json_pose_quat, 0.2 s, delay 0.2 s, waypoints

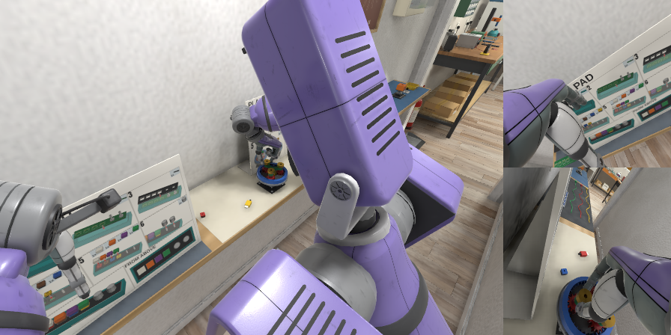R 487 -342 979, 0 0 -100, -43 -90 0, 11, tips 15 29 124, 15 65 125, 7 45 63, -10 43 56. L 391 308 1173, 0 0 -100, -100 0 0, 96, tips 15 12 123, 21 -106 124, 4 -106 125, -13 -107 122. Base. Camera 33 302 1544, 50 -62 -61, -76 -65 3
{"right": {"position": [0.487, -0.342, 0.979], "rotation": [0.001, 0.975, -0.222, 0.000], "gripper": 0.011, "thumb": [0.015, 0.029, 0.124], "index": [0.015, 0.065, 0.125], "middle": [0.007, 0.045, 0.063], "ring": [-0.010, 0.043, 0.056]}, "left": {"position": [0.391, 0.308, 1.173], "rotation": [0.000, -0.707, 0.707, 0.000], "gripper": 0.096, "thumb": [0.015, 0.012, 0.123], "index": [0.021, -0.106, 0.124], "middle": [0.004, -0.106, 0.125], "ring": [-0.013, -0.107, 0.122]}, "base": [0.000, 0.000, 0.000]}

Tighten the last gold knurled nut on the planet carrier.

{"right": {"rotation": [-0.001, 1.000, 0.027, -0.002], "gripper": 0.016, "thumb": [0.015, 0.024, 0.124], "index": [0.015, 0.067, 0.125], "middle": [0.007, 0.044, 0.064]}}
